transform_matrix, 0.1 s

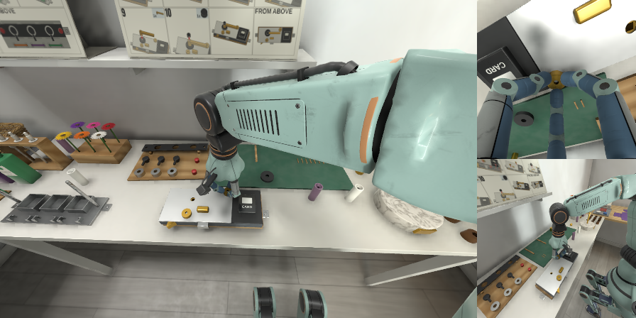R 367 259 75, 0 1 -100, 81 59 1, 16, tips 0 -16 147, 13 7 146, -14 9 147. Base. Head 3 45. Camera 103 213 468, 70 3 -71, 5 -100 0
matrix: -0.588 0.809 0.003 0.367 0.809 0.588 0.005 0.259 0.003 0.005 -1.000 0.075; gripper: 0.016; thumb: 0.000 -0.016 0.147; index: 0.013 0.007 0.146; middle: -0.014 0.009 0.147
base: 0.000 0.000 0.000
head: 0.046 0.791

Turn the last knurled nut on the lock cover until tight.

matrix: -0.096 0.995 0.003 0.367 0.995 0.096 -0.005 0.259 -0.005 0.003 -1.000 0.070; gripper: 0.017; thumb: 0.000 -0.015 0.147; index: 0.015 0.011 0.149; middle: -0.013 0.008 0.147
